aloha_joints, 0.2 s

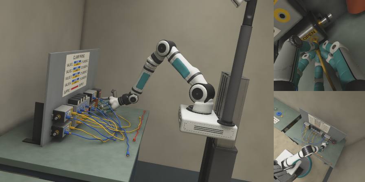R joints 31 47 110 -41 -42 -163, 691 -253 46, 88 -1 -48, -48 0 -88, 5, tips 0 -19 142, 11 -4 146, 6 4 143, -5 4 143, -11 -3 146. Torso joints 702. Base. Camera 285 1620 565, 9 -98 -19, -98 -12 15
[0.547, 0.817, 1.918, -0.721, -0.741, -2.843, 0.03, 0.000, -0.019, 0.142, 0.011, -0.004, 0.146, 0.006, 0.004, 0.143, -0.005, 0.004, 0.143, -0.011, -0.003, 0.146, 0.702, 0.000, 0.000, 0.000]

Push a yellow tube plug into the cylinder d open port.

[0.542, 0.820, 1.901, -0.725, -0.729, -2.831, 0.17, 0.000, 0.004, 0.127, -0.030, 0.010, 0.105, -0.017, -0.025, 0.107, 0.018, -0.025, 0.107, 0.030, 0.010, 0.104, 0.702, 0.000, 0.000, 0.000]
